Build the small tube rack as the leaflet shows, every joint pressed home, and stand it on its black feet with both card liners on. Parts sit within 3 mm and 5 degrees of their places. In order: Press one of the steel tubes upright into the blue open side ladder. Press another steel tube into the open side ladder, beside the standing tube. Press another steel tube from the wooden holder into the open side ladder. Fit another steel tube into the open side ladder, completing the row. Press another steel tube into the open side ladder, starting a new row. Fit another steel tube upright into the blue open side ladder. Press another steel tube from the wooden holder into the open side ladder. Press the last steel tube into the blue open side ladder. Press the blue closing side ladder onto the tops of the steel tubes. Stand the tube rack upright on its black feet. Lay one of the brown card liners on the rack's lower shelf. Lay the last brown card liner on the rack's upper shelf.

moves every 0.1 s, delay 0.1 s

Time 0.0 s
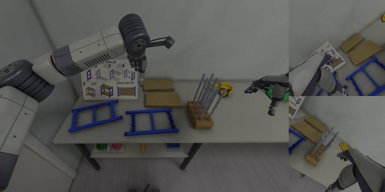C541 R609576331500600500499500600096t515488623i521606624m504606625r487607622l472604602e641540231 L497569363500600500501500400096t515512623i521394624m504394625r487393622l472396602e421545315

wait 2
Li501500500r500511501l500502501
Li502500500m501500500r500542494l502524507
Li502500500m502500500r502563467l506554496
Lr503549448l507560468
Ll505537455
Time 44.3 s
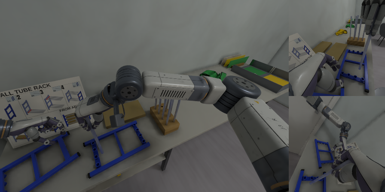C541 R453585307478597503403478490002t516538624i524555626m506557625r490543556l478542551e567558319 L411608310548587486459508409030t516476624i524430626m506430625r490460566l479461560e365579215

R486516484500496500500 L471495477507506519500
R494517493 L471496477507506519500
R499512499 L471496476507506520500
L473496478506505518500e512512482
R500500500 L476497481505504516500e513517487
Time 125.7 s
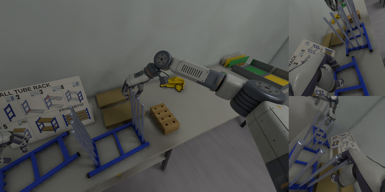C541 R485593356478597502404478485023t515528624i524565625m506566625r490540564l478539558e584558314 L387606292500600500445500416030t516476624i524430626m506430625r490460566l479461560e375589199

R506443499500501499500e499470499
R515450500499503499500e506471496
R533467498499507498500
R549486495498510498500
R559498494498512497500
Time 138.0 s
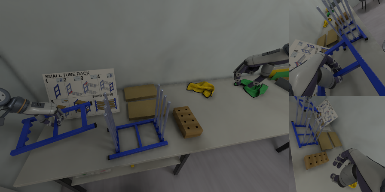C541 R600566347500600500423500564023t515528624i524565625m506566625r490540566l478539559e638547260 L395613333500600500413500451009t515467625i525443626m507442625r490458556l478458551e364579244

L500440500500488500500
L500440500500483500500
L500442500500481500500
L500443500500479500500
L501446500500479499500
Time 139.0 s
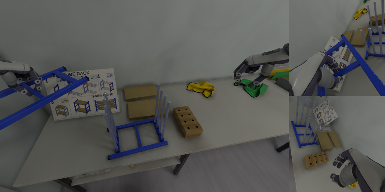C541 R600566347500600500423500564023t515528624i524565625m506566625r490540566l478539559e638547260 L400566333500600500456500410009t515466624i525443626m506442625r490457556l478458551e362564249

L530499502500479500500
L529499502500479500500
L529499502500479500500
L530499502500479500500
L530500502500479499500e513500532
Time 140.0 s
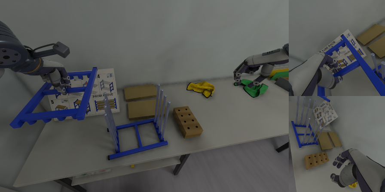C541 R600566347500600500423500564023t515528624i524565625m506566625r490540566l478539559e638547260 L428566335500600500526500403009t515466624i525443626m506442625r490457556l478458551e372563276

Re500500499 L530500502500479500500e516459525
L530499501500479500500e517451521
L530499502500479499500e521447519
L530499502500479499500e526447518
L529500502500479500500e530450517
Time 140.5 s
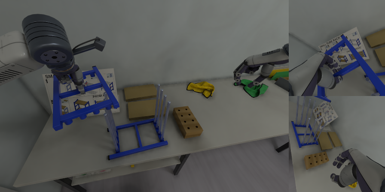C541 R600566347500600500423500564023t515528624i524565625m506566625r490540566l478539559e638547260 L443566336500600500558500418009t515466624i525443626m506442625r490457556l478458551e381544289

L528499502500479500500e534455517
L529499502500479500500e538459517
L529499502500479500500e540464515
L530500501500479500500e542467513
L530499502500479500500e543468510
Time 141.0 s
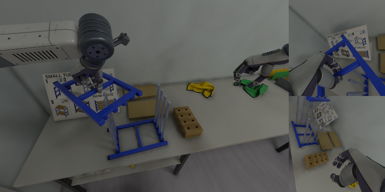C541 R600566347500600500423500564023t515528624i524565625m506566625r490540566l478539559e638547260 L457566337499600500583500444009t515466624i525443626m506442625r490457556l478458551e397522297

L530499502500479499500e544469507
L529499502500479500500e545471504
L529499501500479500500e546473501
L530499501500479500500e548475499
L530500501500479500500e548477497
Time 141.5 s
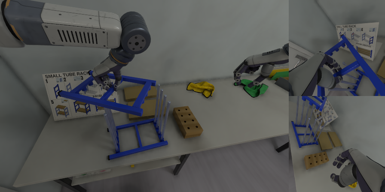C541 R600566347500600500423500564023t515528624i524565625m506566625r490540566l478539559e638547260 L471566338500600500597500476009t515466624i525443626m506442625r490457556l478458551e419508300

L530500502500480500500e549480496
L529499502500480500500e547485495
L529499502500479499500e543494498
L527501502500480499500e539500500
L522507502500484500500
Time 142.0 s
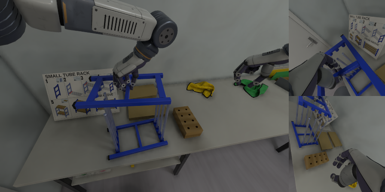C541 R600566347500600500423500564023t515528624i524565625m506566625r490540566l478539559e638547260 L486566339500600500599500512009t515466624i525443626m506442625r490457556l478458551e443500299

L516512501500489500500e517512509
L508511500500494500500e506511509
hold
hold
hold
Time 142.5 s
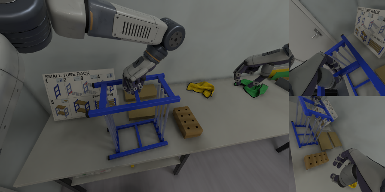C541 R600566347500600500423500564023t515528624i524565625m506566625r490540566l478539559e638547260 L491570339500600500597500526009t515466624i525443626m506442625r490457556l478458551e451504302

hold
L500503499501498501500
L500506498501497503500e502507504
L500509498501497503500e501511507
L501508499e499511508
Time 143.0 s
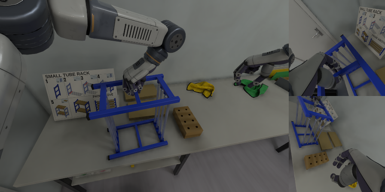C541 R600566347500600500423500564023t515528624i524565625m506566625r490540566l478539559e638547260 L491572339497600501596502528009t515466624i525443626m506442625r490457556l478458551e451504302

L500508499
L500509499
L500510499
L500510500i497512496
L500507500
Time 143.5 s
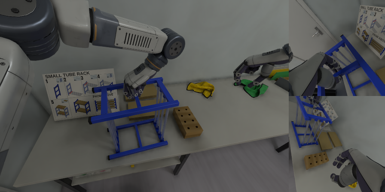C541 R600566347500600500423500564023t515528624i524565625m506566625r490540566l478539559e638547260 L491576339497600501596503529009t516466624i525443626m506442625r490457556l478458551e451508305

hold
hold
Lt504476491i496515494m499510495l500500501
L500502500t507460479i494523489m499518490r500501501l501501501
L500508500t510447463i493531482m498526484
L500514500t510447462i493531482m500526483
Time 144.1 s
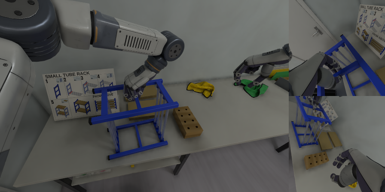C541 R600566347500600500423500564023t515528624i524565625m506566625r490540566l478539559e638547260 L491578339497600501596503529008t515466624i524444626m504443625r490458557l478459551e451509305

L500521500i493531482r500499499
L500526500t509448463i493530483l500499499e505508504
L500526500e506507503
L501525500498500500500
L501523501
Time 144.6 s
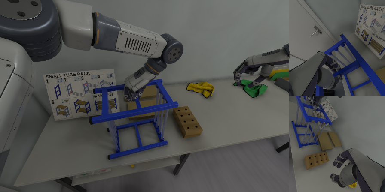C541 R600566347500600500423500564023t515528624i524565625m506566625r490540566l478539559e638548262 L491579340497600503596502529007t515467624i524445625m506445622r490457556l478458551e451509307

Lt509446462m499523487
hold
L501516501
L501503501
L503491501498501498500
L505481501500502495500e497486491
L506474502502502491500e494477486
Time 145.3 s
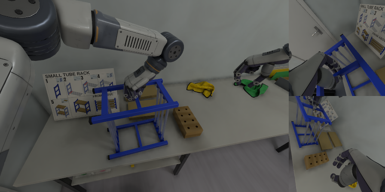C541 R600566347500600500423500564023t515528624i524565625m506566625r490540566l478539559e638547260 L491578339498600501596502529007t515467624i524445625m506444623r490457556l478458551e451508305

L508475501504503487500m498524485e489477485
L506481501504504485500e482484490
L503490502503505486500
L494496502502503487500
L482500498502502488500
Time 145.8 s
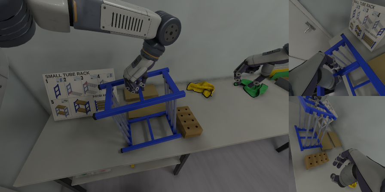C541 R600566347500600500423500564023t515528624i524565625m506566625r490540566l478539559e638547261 L495569340515599505596484524007t515467624i524445625m507444623r490457556l478458551e445500300

L468499494503500487500
L457497491503500485500
L451497491503500484500e428503478
L448498491503500484500e426509473
L449501490503500484500e428516470
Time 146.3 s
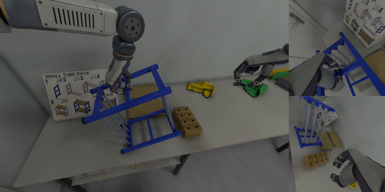C541 R600566347500600500423500564023t515528624i524565625m506566625r490540566l478539559e638547260 L481569338539592509589460520007t515467624i524446625m507445623r490457556l478458551e418500294

L449504490502500484500t510445461i493527485
L449509490502500484500
L449514490501500486500i493526485m498522487
L450518490501500487500
L452522490501500489500i494523487m498519489
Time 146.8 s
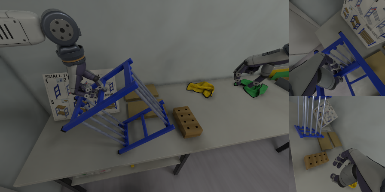C541 R600566347500600500423500564023t515528624i524565625m506566625r490540566l478539559e638548260 L457569334562577514575436517007t515470625i523448624m506448621r490457556l478458551e385512277

L454527491500500490500i494524485m499519488
L455531491500500490500
L456536491499501490500
L459540491499501491500
L461542493499500491500
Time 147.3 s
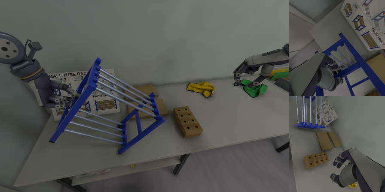C541 R600566347500600500423500564023t515528624i524565625m506566625r490540566l478539559e638548261 L434576330577562518560421513007t514472625i522451623m505450620r490457556l478458551e365534258

L461536495501500491500t509443463i494526485m499521486
L461534493501500491500t509445464i494528483m499523484
L463535492501500490500t509446465m499525483
L465538493501500490500
L467539495502500490500i493530481m498526481
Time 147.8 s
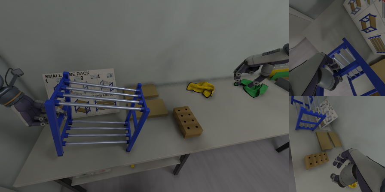C541 R600566347500600500423500564023t515528624i524565625m506566625r490540566l478539559e638547260 L415594325586547518546412512007t515468624i523446625m506445624r490457556l478458551e360552241

L471538496502500491500
L476534496502499492500
L481529496501499494500
L485524497501500495500
L489517498500500497500
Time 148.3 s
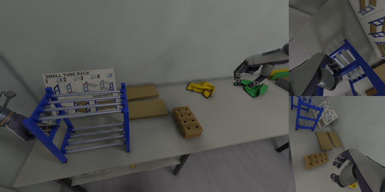C541 R600566347500600500423500564023t515528624i524565625m506566625r490540566l478539559e638547260 L402610323593532519530405509007t515468624i524446625m506445624r490457556l478458551e360557233

Lt509447467m498527480
L498502500
hold
hold
R492511509500505500500t500493500i500507500m500507500 Lt507457478i494524487m499522485
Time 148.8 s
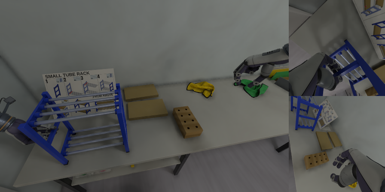C541 R600566347500600500423500564023t515528624i524565625m506566625r490540566l478539559e638547260 L399614323594528519527404509008t515468624i524446625m506445624r490457556l478458551e360557234

R485524519500511500500t500481500i500519500m500519500 Lt502484496i498508497m500508496
R477536528499516500500t500471500i500529500m500529500 L500502500500500501500t500501500i500499500m500499500
R475540531499518500500t500468498i499529500m500532500 L498501500t500503500i500497500m500497500
R473542532500519499500 L488497498t500504499i500495500m500495500
R473543533500520499500i500509499e490503524 L477492496500501501500t500508499i500485499m500487500r500502503l500502504
